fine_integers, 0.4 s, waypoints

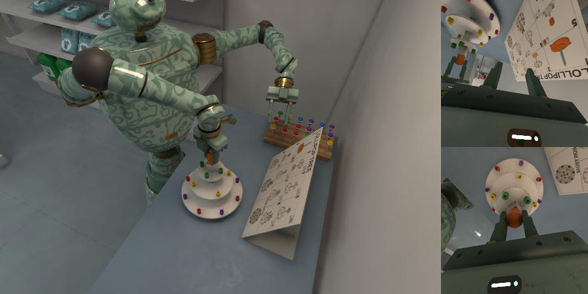R 409 31 247, 0 2 -100, 98 18 1, 30. L 434 318 285, 50 -54 -68, 73 69 -1, 50. Base. Camera 856 -257 892, -54 39 -74, 58 81 1
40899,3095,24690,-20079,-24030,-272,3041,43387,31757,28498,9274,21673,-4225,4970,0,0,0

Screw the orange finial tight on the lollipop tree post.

40932,2955,24680,-10288,-29507,-201,4641,43384,31701,28512,9277,21677,-4216,4969,0,-4,-2
